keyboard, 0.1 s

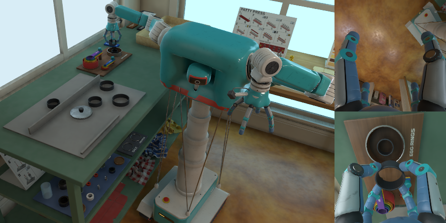R -293 863 1959, -1 100 -1, 28 -1 -96, 48, tips 0 -30 123, 30 0 123, 0 31 123, -32 0 123. L 319 620 842, 0 100 -1, -83 0 55, 126, tips 0 73 123, 73 0 123, 0 -73 123, -73 0 123. Base. Camera 987, 4 58 81, 100 -7 0

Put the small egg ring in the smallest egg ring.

R> d1 f12 w10 x15
